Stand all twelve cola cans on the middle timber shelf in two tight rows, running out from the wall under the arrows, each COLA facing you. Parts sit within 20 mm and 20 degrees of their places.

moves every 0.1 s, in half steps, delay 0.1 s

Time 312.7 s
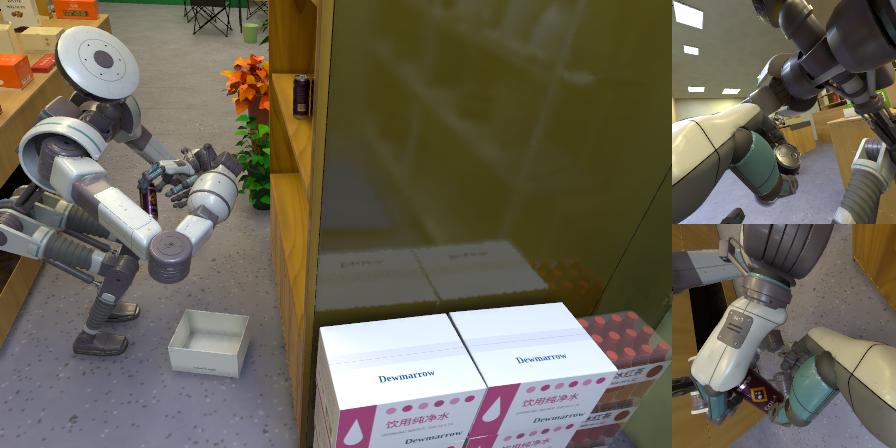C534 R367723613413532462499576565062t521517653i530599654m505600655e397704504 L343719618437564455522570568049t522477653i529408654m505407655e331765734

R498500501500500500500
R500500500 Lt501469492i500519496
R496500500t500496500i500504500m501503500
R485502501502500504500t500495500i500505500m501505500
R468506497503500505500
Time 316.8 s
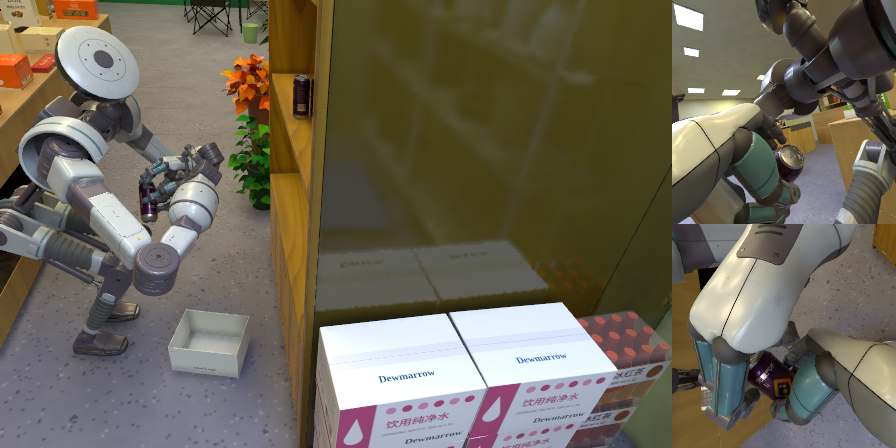C534 R347727608411528463496574567051t521523653i530593655m506594654e390709496 L347715620437564455522570568075t521490653i530394655m505394655e335764735

R524486500503518496500 L516464567500492496500
R535472499504524494500 L507468576502488495500
R546460498507530492500e471462452 L496480581504482494500t500500501
R555452499508536489500e465454444 L492492581505478496500
R563446497508542489500e456452439 L493506574508476498500
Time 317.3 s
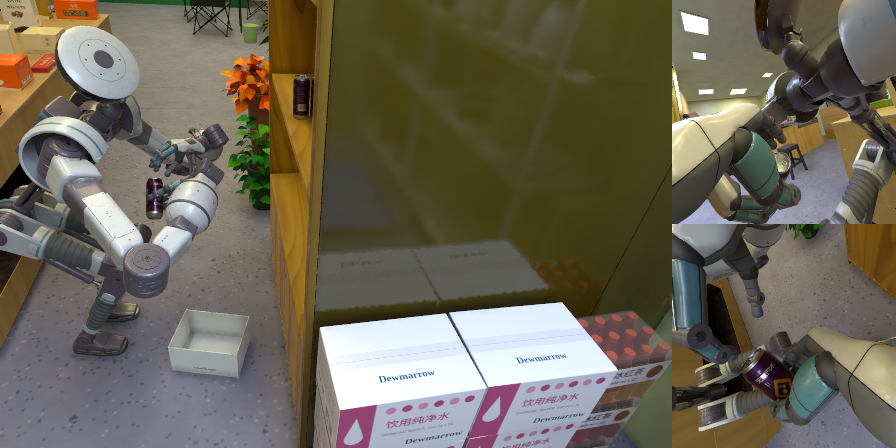C534 R356721609408534483513571569051t521523653i530593655m506594654e383701486 L351706639447567449517568571078t521491653i530393655m505393655e324753753

R565442496508544489500e454452440 L499516563509474500500
R566438495508544489500 L511526546511474504500
R565438493509544487500 L521534534512472506500
R567434493508546485500 L533540524512472503500
R567432493508546485500 L541546516512472501500
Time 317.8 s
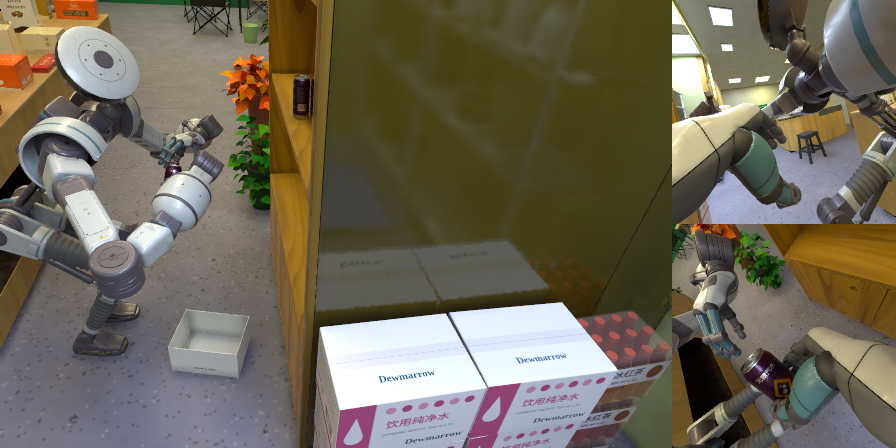C534 R373706609413544521547562563051t521523653i530593655m506594654e371690472 L354712652458571443498562578077t521491654i530393655m505393655e303745766

R567428493508544485500 L549552510512474501500
R569426492508544485500e460454468 L554556508513476498500
R568424490508544483500e462454471 L557558508511476495500e483492506
R567420488507544481500e467458476 L560560509509478491500
R566418489508542481500e471464481 L560562509507480488500
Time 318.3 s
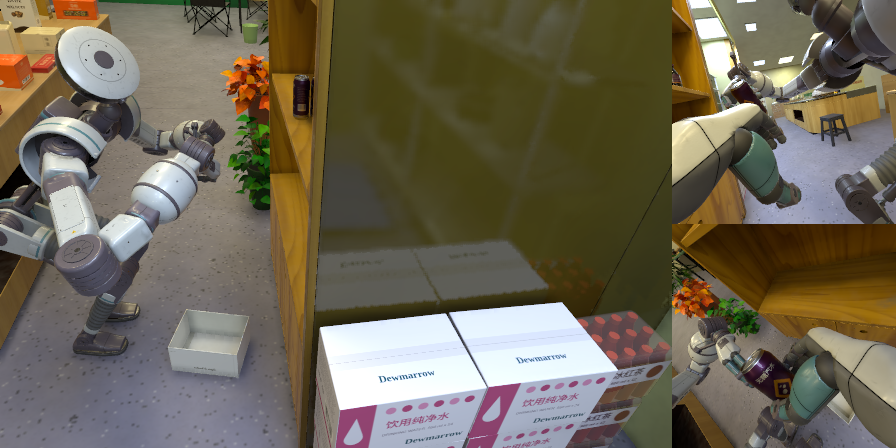C534 R391688609435553555576549543051t521522653i530593655m506594654e361679464 L368726655472576442480555581077t521491654i530393655m505393655e297743768

R568418490508542481500e481468487 L562562510508482485500
R568418490508542479500t504531493e487468491 L561564513505484482500
R568416490508542479500 L562564515504484480500
R565416492508542479500 L559564517501486479500
R563416492508542479500 L559564517501486478500
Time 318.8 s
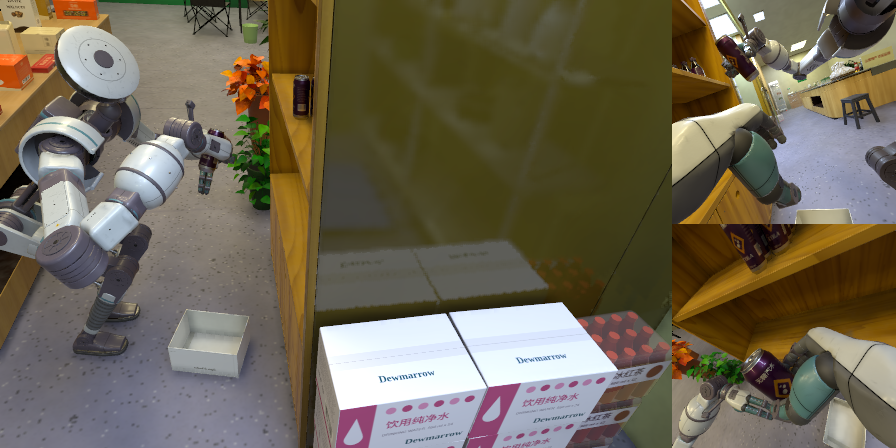C534 R408669607466556575593533517051t521522653i530593655m506594654e358673462 L383741658489581442476554581077t521491654i530393655m505393655e295747764

R561416493509542478500 L557568517498488477500
R560414496509542478500e526474512 L555570518498488477500
R556416498509542478500 L551572520495488476500
R553416499511544477500 L546574518492488477500
R550420503512544479500 L542578513488486479500
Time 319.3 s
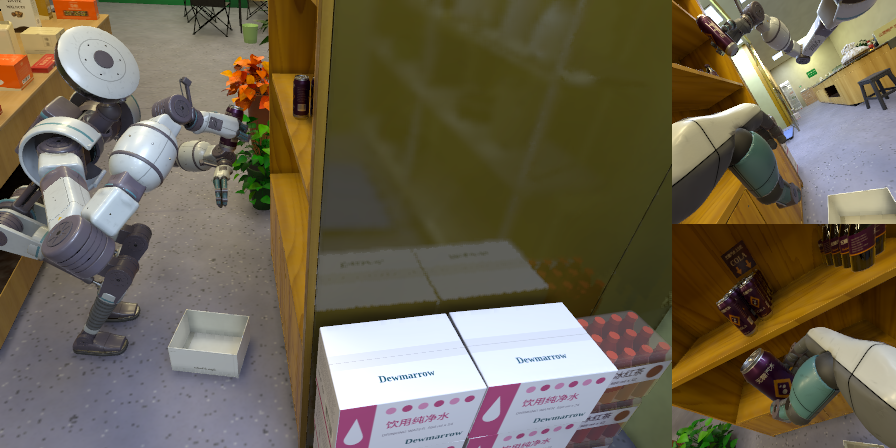C534 R425647605506552585598515484051t521522653i530593655m506594654e363666465 L399758662510579440479561577077t521491654i530393655m505393655e290757755

R548424504512542479500 L535580508486484484500
R548438508513542481500 L526578503482484491500
R549450510514542482500e566480551 L516576497480484496500
R553464515514538482500e564480556 L506572488481482502500
R560476518513534485500 L498566481482482509500
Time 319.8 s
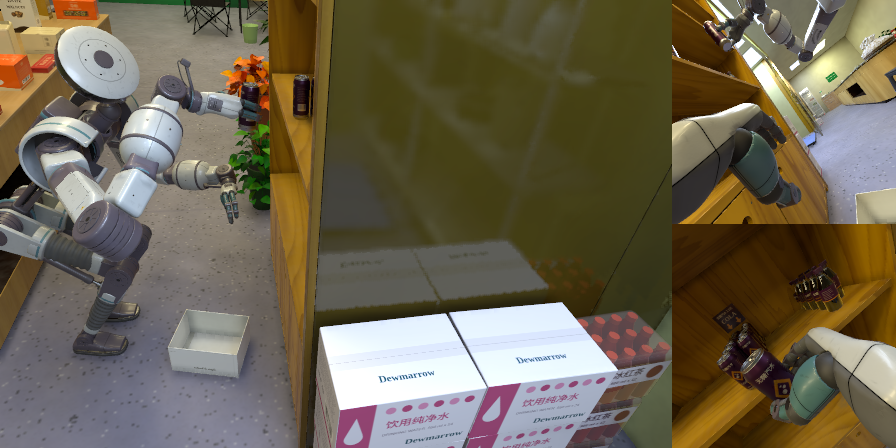C534 R441627606548536580585502448051t521522653i530593655m506594654e381660477 L408779663528567431476575562077t521491654i530393655m505393655e279771734

R567490519510528489500 L492558477483484515500
R571500520507522492500 L489550476484486517500
R570504518505514496500 L487540477487488515500
R560504516 L486530480491490513500
R545502510501504497500 L489520485494494510500
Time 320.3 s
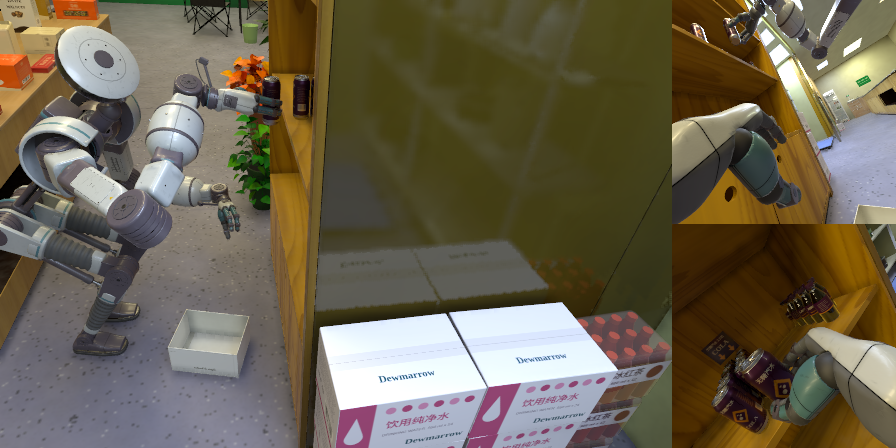C534 R458625610564527572575501433051t521522653i530593655m506594654e392662489 L406792657529560425460579547077t521491654i530393655m505393655e271776722

R532502507499502498500 L493514490496496506500
R517500503 L497506495497498504500
hold
R498498501
hold
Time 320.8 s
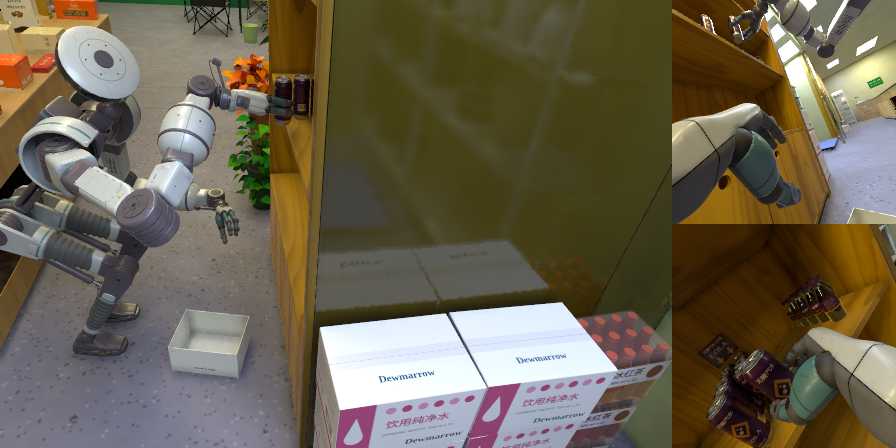C534 R464625611565527571574500433051t521522653i530593655m506594654e394662490 L404794655529559424455578544077t521491654i530393655m505393655e269776720

hold
hold
R505502506
R515506517
R532512529t505531493i499479496e520500524
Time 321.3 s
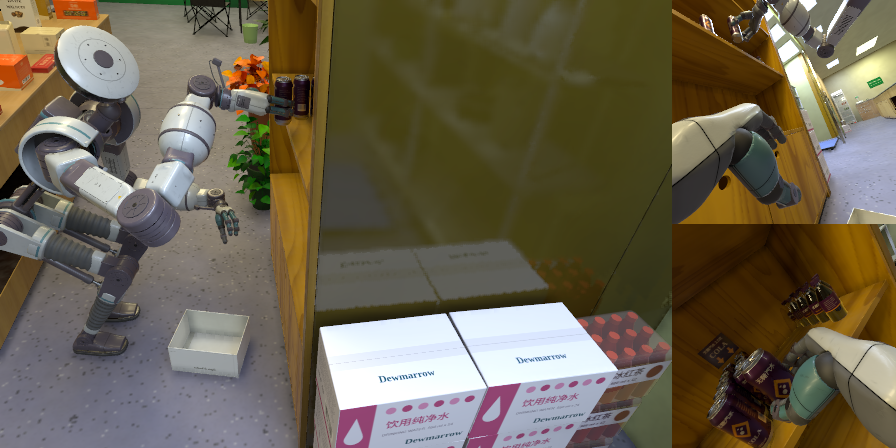C534 R465626612565526571574500433051t521522653i530593655m506594654e394662491 L404794655529559424455578544077t521491654i530393655m505393655e269776720

R542514538
R547512538
R547510538
R541508531
R532508525
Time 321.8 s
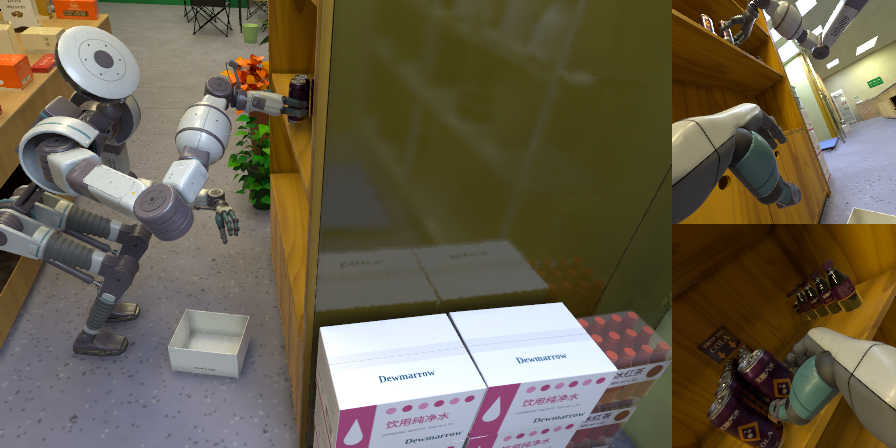C534 R477629622565527571574500433050t522522653i529593655m505593654e402664501 L405794655529559424455578544077t521491654i530393655m505393655e269776720

R520508515
R512508507
R504508505
R501506502
hold
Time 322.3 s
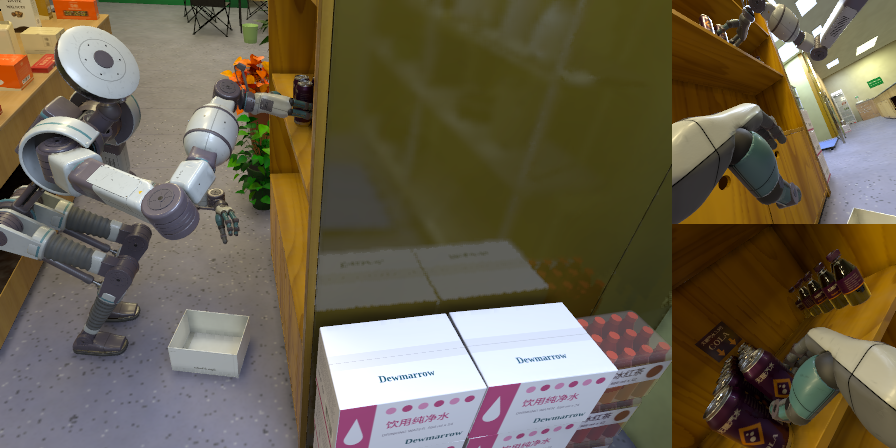C534 R480631625565527571574500433050t522522653i529593655m505593654e403665503 L404794655529559424455578544077t521491654i530393655m505393655e269776720

hold
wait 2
Rt503532492m501490498
R498500501
R498504501
R500508500
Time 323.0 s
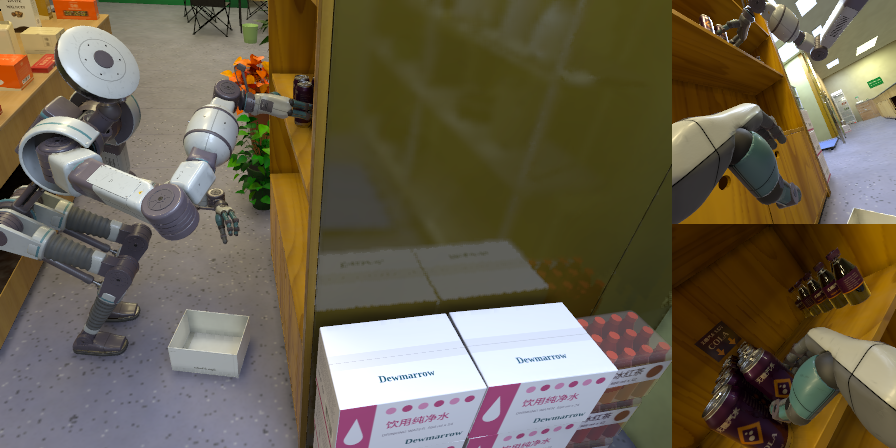C534 R480632625565526571574500433051t521522653i529593655m506593655e403666503 L404794655529559424455578544077t521491654i530393655m505393655e269776720

R500498500
hold
hold
hold
hold
hold
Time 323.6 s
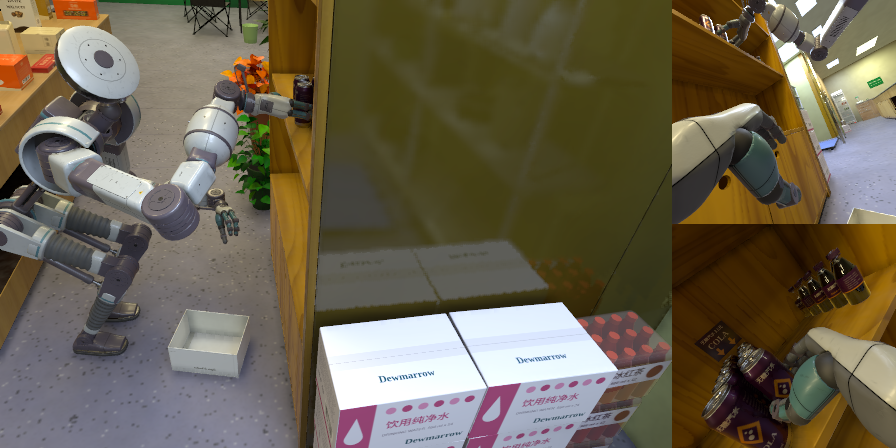C534 R480632625565527571574500433050t521522653i529593655m506593655e403666503 L404794655529559424455578544077t521491654i530393655m505393655e269776720

Rt503530493i500480495
R499500498t501514498i500490499m500495499
Rt501500500i500500501m500500501
Rt500499500i500501500m500501500
R500500500
Ri500501499m500501499
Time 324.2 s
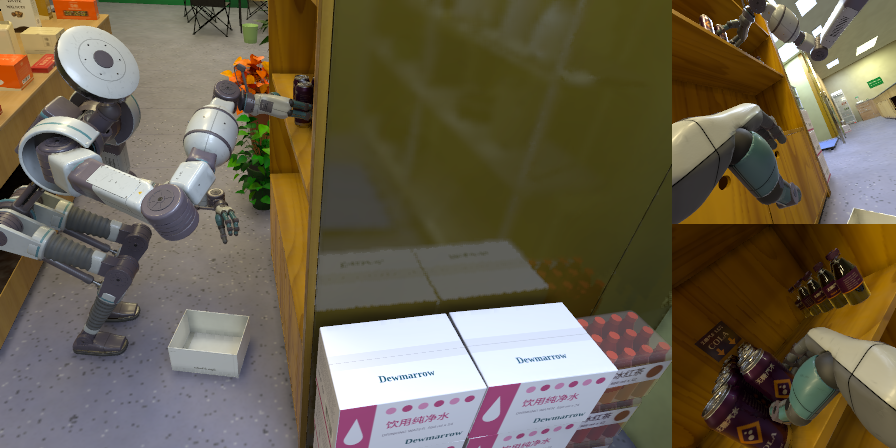C534 R480632625565526571574500433055t521519653i530594655m506595655e403666503 L404794655529559424455578544077t521491654i530393655m505393655e269776720

Rt501500500i500502500m500502500
Rt501496500i500506500m500506500
Rt501495500i500505500m500505500
Rt500497500i500503500m500502500
hold
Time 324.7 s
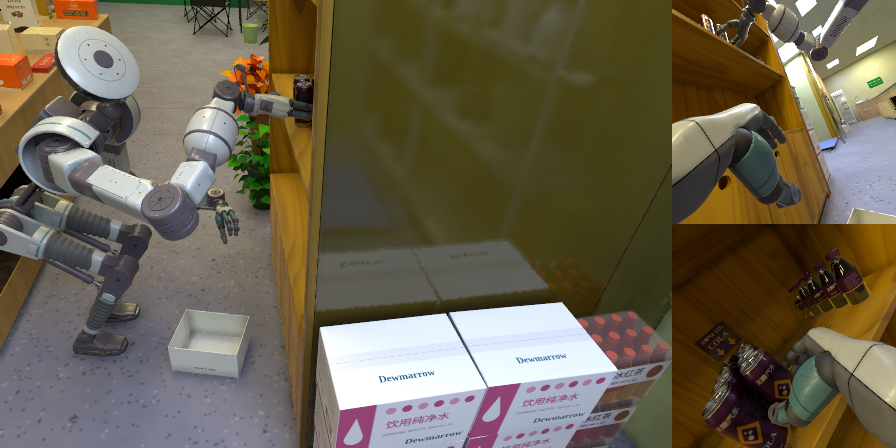C534 R480632625565526571574500433064t522515653i530600655m506599655e403666503 L404794655529559424455578544077t521491654i530393655m505393655e269776720

Rt500501500i500499500
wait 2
R493498494t500499500i500502500m500502500
R486496484t500495500i500505500m500505500
R474490473
R464486462t500497500
R448482456501496502500
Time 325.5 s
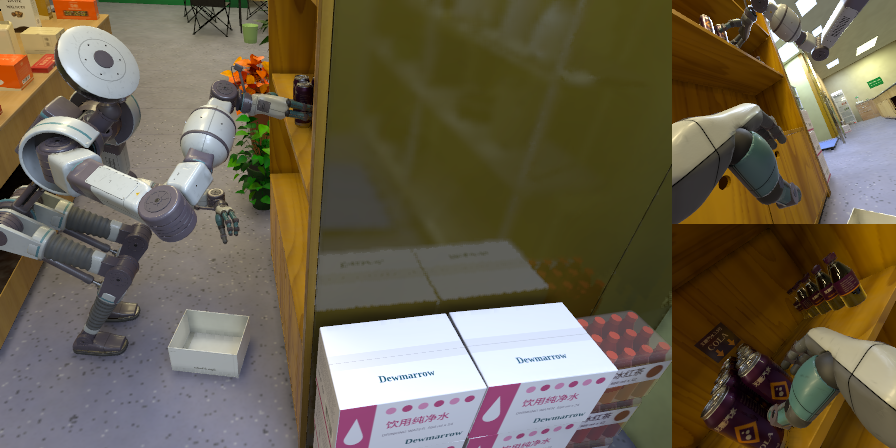C534 R476631621565526571574500433071t522512653i530604655m506604655e400665498 L404794655529559424455578544077t521491654i530393655m505393655e269776720

R435478451502496504500
R420472452504494505500
R411468456507494506500e451482443
R408466464507496506500e456472454
R411462471507496506500
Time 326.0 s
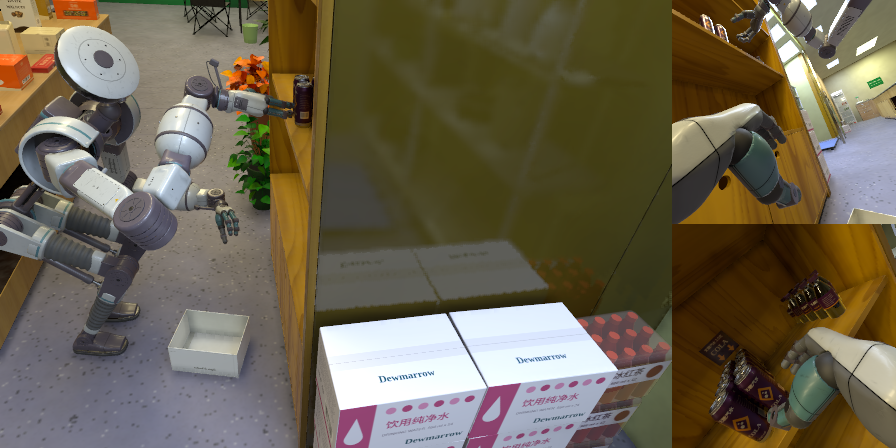C534 R457624609562525575576505435072t522512653i530604655m506604655e389662485 L404794655529559424455578544077t521491654i530393655m505393655e269776720

R424464480507498506500
R440470486507500506500
R459476493506500504500
R474482497
hold
